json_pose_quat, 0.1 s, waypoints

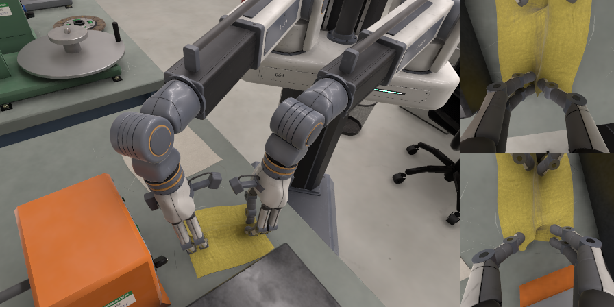R 604 -279 895, -4 27 -96, 89 44 8, 39, tips 0 -29 145, 12 28 147, -12 27 147. L 552 -171 879, 17 -16 -97, -87 -48 -7, 1, tips 0 9 145, 12 -10 147, -12 -9 146. Camera 900 -182 1414, -70 -9 -70, -19 98 6
{"right": {"position": [0.604, -0.279, 0.895], "rotation": [0.088, -0.517, -0.845, -0.104], "gripper": 0.039, "thumb": [0.000, -0.029, 0.145], "index": [0.012, 0.028, 0.147], "middle": [-0.012, 0.027, 0.147]}, "left": {"position": [0.552, -0.171, 0.879], "rotation": [0.025, 0.853, -0.509, 0.115], "gripper": 0.001, "thumb": [0.000, 0.009, 0.145], "index": [0.012, -0.010, 0.147], "middle": [-0.012, -0.009, 0.146]}}

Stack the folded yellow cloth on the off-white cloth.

{"right": {"position": [0.601, -0.273, 0.900], "rotation": [0.087, -0.515, -0.847, -0.103]}, "left": {"position": [0.553, -0.170, 0.879], "gripper": 0.000, "thumb": [0.000, 0.008, 0.145]}}
